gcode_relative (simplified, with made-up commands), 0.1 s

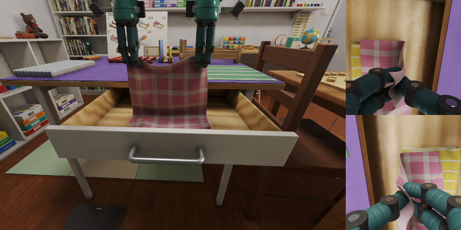R 603 -51 858, 8 0 -100, -100 0 -8, 0, tips 0 -2 145, 12 7 144, -12 5 147. L 602 134 858, 8 1 -100, 100 1 8, 0, tips 0 -2 143, 12 -9 145, -12 -10 145. Base. Head 3 29. Camera 184 5 918, 88 4 -48, 5 -100 0

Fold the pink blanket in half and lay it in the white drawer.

T1 G91 G1 X3.1 Y0.0 Z-6.5
T2 G91 G1 X3.6 Y0.6 Z-6.1
